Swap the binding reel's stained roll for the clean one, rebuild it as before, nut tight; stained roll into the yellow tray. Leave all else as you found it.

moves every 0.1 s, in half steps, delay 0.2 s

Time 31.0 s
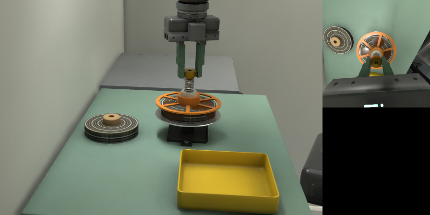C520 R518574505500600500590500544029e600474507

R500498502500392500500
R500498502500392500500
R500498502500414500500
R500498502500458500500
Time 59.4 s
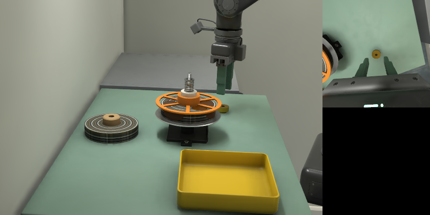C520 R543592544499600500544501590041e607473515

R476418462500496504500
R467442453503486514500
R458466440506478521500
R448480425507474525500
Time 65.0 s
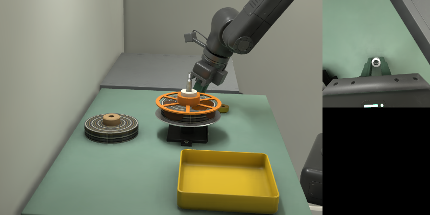C520 R524607553467592519551500586021e589477518

hold
R500490500
R500476500
R502452500
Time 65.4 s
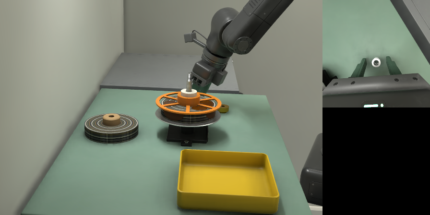C520 R524607553467592519551500586054e589477518

R502422500
R502402500
R500396498
R499398488
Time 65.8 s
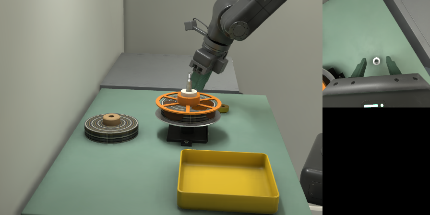C520 R524596553467592519551500586054e599474516

R497404474
R493420456500494500500
R487442437500480500500
R485464417500470500500
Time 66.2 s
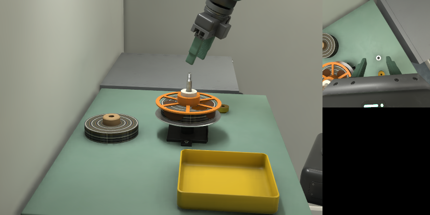C520 R524574550467592519551500586054e617472513

R484482403500468500500
R483494395498470500500
R481498393498470500500
R484504401498470500500
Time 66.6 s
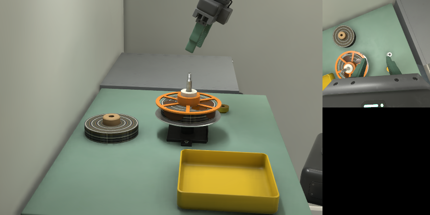C520 R520565530464592512531500595054e624472513

R487512413498474500500
R489524435498480500500
R492542459500488500500
R496556478
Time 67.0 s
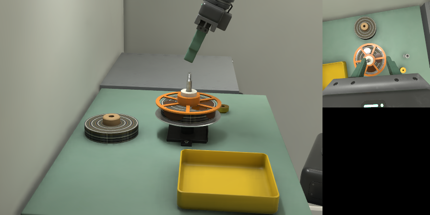C520 R517566511462592505513500599054e622472513

R499562492
R500556500
R500544502498500500500
R502528502
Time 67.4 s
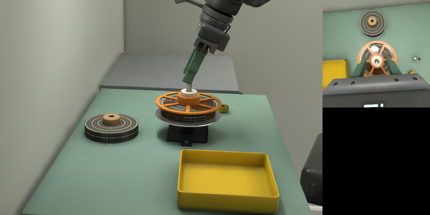C520 R516578505462592503508500600054e613472510

hold
hold
R500498500
hold
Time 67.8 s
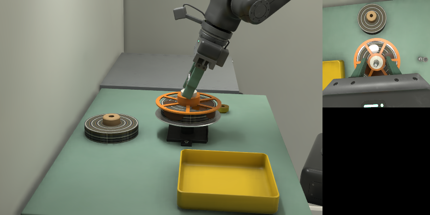C520 R516583505462592503508500600054e610472509

hold
R500500500500500500476
hold
hold
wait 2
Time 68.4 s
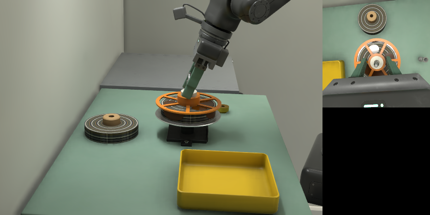C520 R516583505462592503508500600044e610472509

hold
R502494500
R502470500
R500444500
R502432502
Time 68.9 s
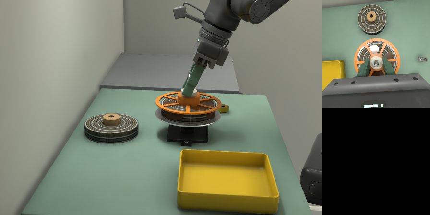C520 R516581505462592503508500600035e612472510

R500432502
R499442512500502500500
R495458527500506500500
R490480555500512500500
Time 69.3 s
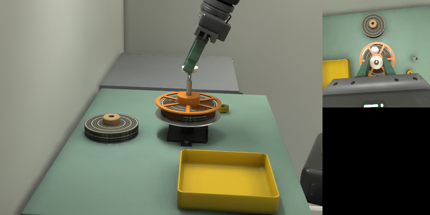C520 R516567506462592503509501600035e620472512

R484500582500520500500
R482510598500524500500
R481514609502526500500
R479516613502528500500
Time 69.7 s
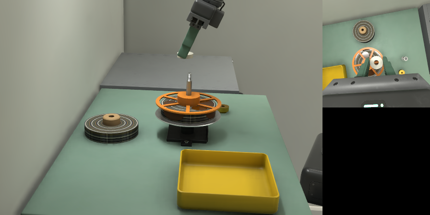C520 R513565519462592506519501598035e620472512

R479522611502528500500
R481536607502530500500
R484550598502532500500
R486570582502524502500
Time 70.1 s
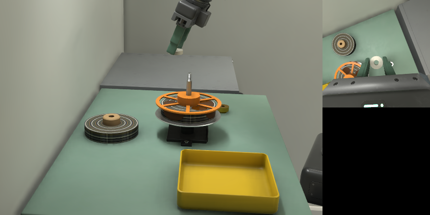C520 R509569543465593514539501592035e610472513

R489588566500512502500
R492600543500506500500
R496602524
R501590508
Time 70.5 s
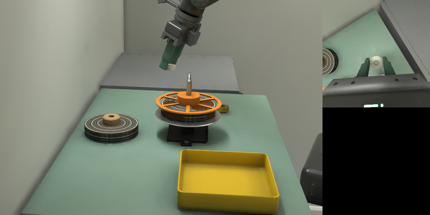C520 R506589561468593519553501585035e590477519

R502574502
R502554500
R502536500
R502516498
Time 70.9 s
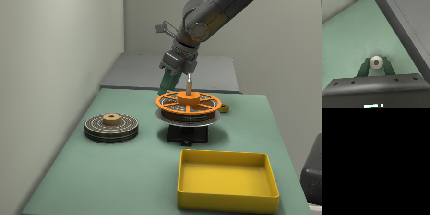C520 R505606562468593520553500585035e577481523

hold
hold
hold
R502500500500500500534
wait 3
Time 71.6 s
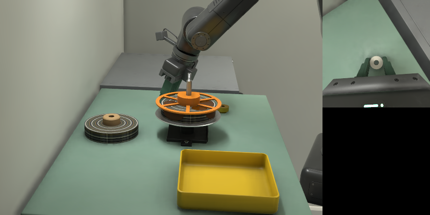C520 R505608562468593520553500585035e576482523

hold
hold
R500490500
R500476500
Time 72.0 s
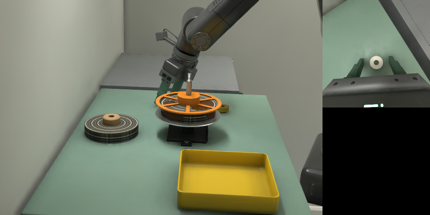C520 R506608562468593520553500585069e576482523

R502450500
R502422500
R502404500
R502398500
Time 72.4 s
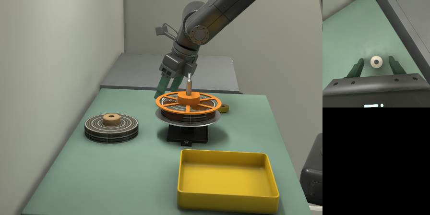C520 R505603562468593520553500585069e580480522

R503400492
R504404479
R508416461500494500500
R512434440500484500500
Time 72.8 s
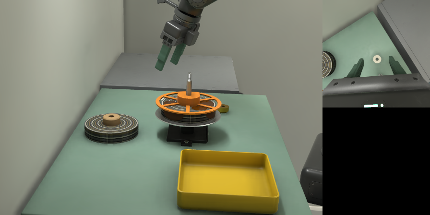C520 R506578561468593520553500585069e598474517

R516456422500478500500
R518476406500474500500
R520490399500474500500
R522498397500474500500
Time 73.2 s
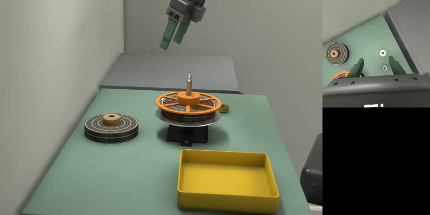C520 R508566549466592517544500590069e608472514

R522500397498474500500
R520500397498476500500
R518504404498476500500
R517512416498476498500
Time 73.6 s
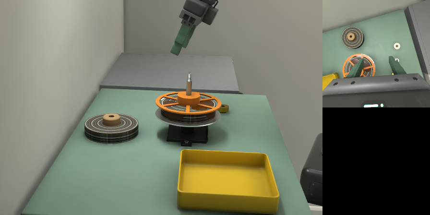C520 R513565523463592509523500597069e619472512

R513524434498482498500
R508542457
R504560479500496500500
R501574494
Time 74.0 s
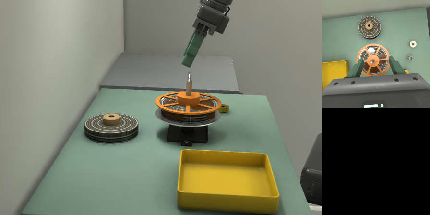C520 R516567508462593503509500600069e620472512

R502572500
R502560500
R500538500
R500514500
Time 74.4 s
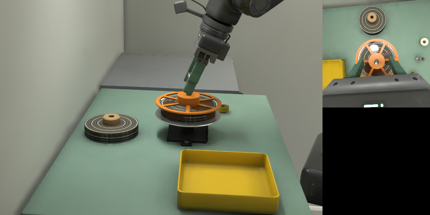C520 R517584505462593503507500600069e609472509

R502502502
hold
hold
R500498500500500500477
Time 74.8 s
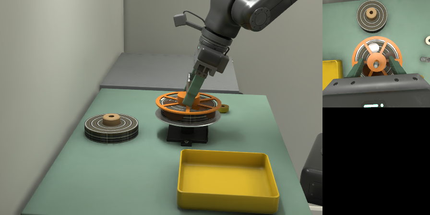C520 R517587505462593503507500600069e608472508

hold
hold
hold
hold
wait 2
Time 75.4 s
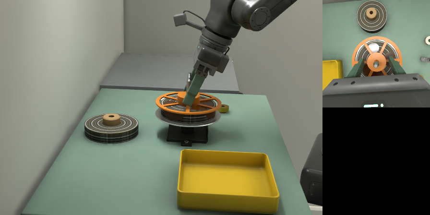C520 R516587505462593503507500600051e608472508

hold
R502488500500500500495
R502468500
R500448500
R500432500
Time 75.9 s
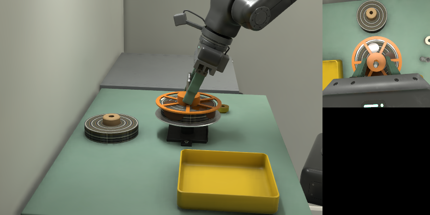C520 R517586505462593503507500600050e609472509

R502430500
R502436502
R496446498
R491456491
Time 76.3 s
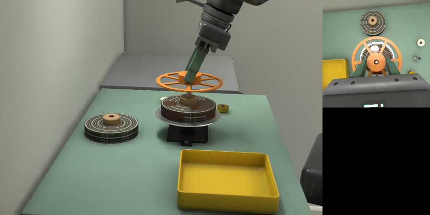C520 R517573505462593503507500600050e618472511

R477468474500496500500
R463484456500492500500
R450498441500488500500
R440504430498486502500
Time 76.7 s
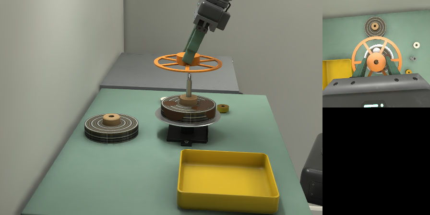C520 R514563502462593502506500600050e620472512

R436506424498486502500
R436506422500486500500
R436512424500484500500
R438522426498484500500
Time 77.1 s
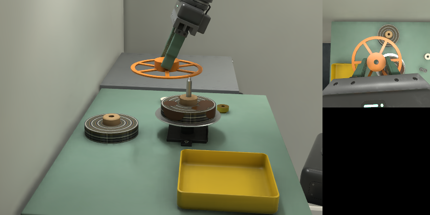C520 R502563487462592499497500600050e607473506

R443538432498486502500
R449556439498486502500
R461572454498490500500
R473584469
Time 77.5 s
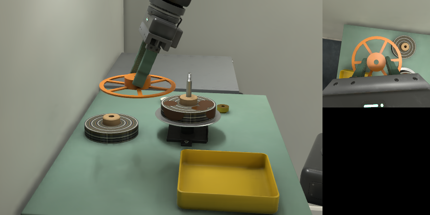C520 R488569470463593494485500599050e591477497

R486592481
R495594492
R500586498
R502572502
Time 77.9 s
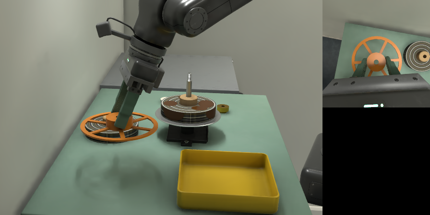C520 R481587462463593492481501598050e578484489

R502554502
R502540502
R502524502
hold
